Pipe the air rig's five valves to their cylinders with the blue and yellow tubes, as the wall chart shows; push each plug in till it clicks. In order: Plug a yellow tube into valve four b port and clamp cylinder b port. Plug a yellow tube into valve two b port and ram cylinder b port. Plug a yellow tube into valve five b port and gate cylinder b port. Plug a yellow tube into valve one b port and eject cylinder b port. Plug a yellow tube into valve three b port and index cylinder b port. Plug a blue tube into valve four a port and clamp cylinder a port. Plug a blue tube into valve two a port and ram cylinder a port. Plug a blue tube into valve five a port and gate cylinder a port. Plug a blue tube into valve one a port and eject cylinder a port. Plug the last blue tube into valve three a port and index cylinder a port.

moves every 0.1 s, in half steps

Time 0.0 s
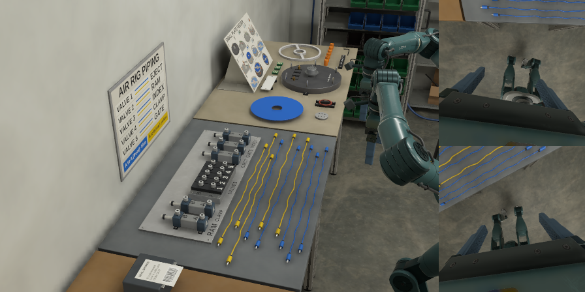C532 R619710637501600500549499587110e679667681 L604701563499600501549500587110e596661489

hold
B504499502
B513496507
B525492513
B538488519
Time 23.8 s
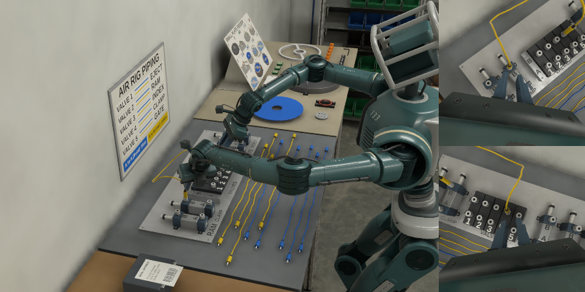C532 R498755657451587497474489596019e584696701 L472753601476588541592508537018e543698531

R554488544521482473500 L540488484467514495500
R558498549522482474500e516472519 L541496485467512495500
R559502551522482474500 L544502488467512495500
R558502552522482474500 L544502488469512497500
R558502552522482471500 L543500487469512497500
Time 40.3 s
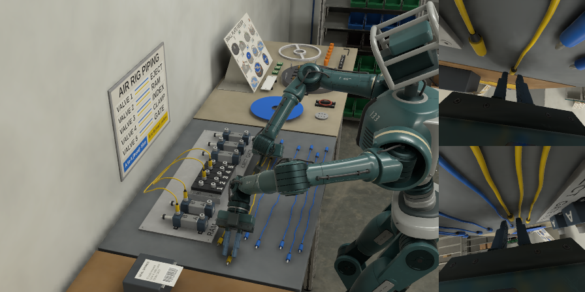C532 R547781687523565573405500530019e578699689 L500779545477564427595500470018e542700532

R500518500 L499518502e500524497
R500514500 L501514498e501520493
L500508500
hold
hold
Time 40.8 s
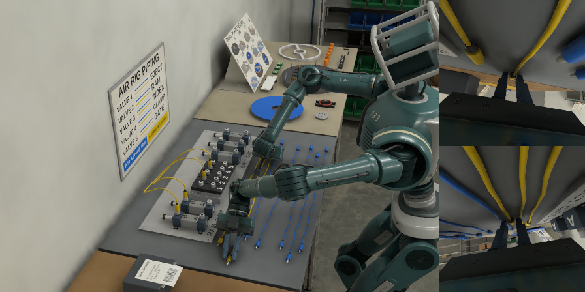C532 R547782687522564574404500529019e578701688 L500781545477564427595500470018e543703531

R500506500498500499481 L500500500500500500482
hold
R500506500499500502500
hold
R496506502
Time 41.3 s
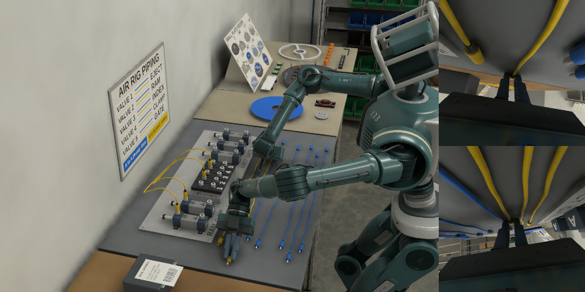C532 R548782687523564574404501530012e578701688 L500781545477564427595500470011e543703531

hold
hold
hold
hold
hold
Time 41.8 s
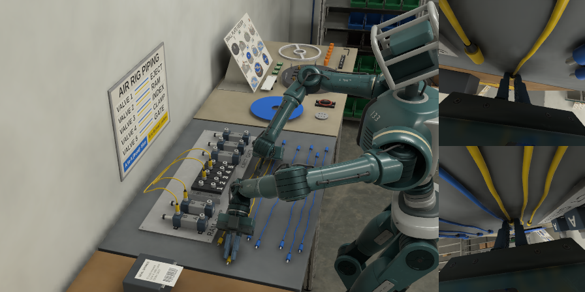C532 R548782687523564573404501530012e578701688 L500781545477564427595500470011e543703531

R490494499493502508500 L495490506507498501500
R484478497488506514500 L492476512516494503500
R480458493482512518500 L490458518525488505500
R479444490479516521500e520452535 L487448521530484508500
R476438488475516523500e523448535 L485442524533482507500
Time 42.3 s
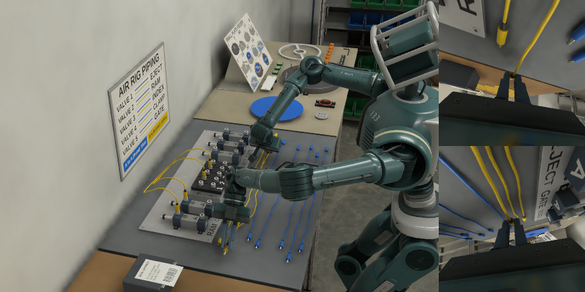C532 R543773686519576562408491539012e581694693 L497772549480576439597509479011e544699526

R475436486474516525500e524454536 L485442524533482507500
R475438489476518525500e527460536 L485444524533482507500
R472438492476518525500e528464535 L482444527533484507500
R470442498476518525500e530470536 L480446533533484507500
R469448508474516525500e531478540 L479452540533482507500
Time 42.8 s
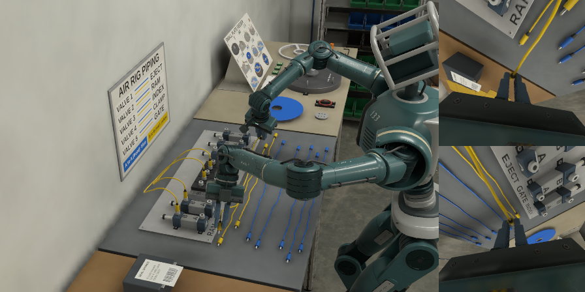C532 R536757684508591541419482556012e588684703 L493757557483591462598518499011e548693520

R469458521475516526500e535484543 L477460549536482507500
R466466531476516525500 L474468554534482506500
R462474544476516525500 L472474563533482507500
R460478556475518526500 L467480572533484507500
R461482561474518525500 L466484576535484509500
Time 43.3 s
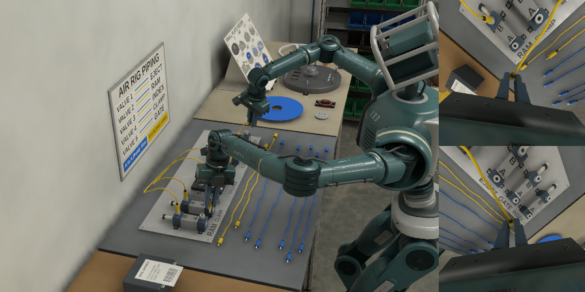C532 R526749695490598519434479572012e598683714 L486749573481598489596521521011e547692522

R459484563475516526500 L466484576535482509500
R461484561476516525500 L466484576535482509500e490504523
R461484561476516525500 L466482576535484509500e489504525
R458482564475518526500 L465482578535484509500e491504526
R458482564475518526500 L466484576533484507500
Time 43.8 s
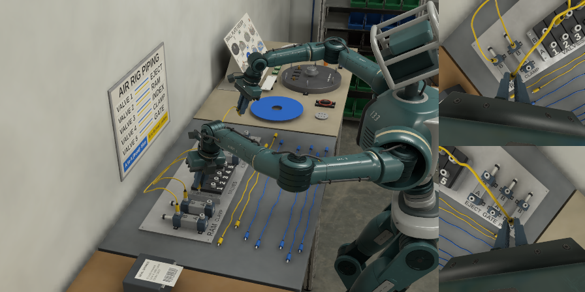C532 R516745711470595501450484585012e606688723 L477745594474595516589517542011e544694530

R459480563476516525500 L465480575533482507500
R459480563475516526500e517516514 L466480576535482509500
R458480564475518526500 L465480578535484509500
R458480561476518525500 L466482579535484509500
R458484546478514523500 L476484590533482507500
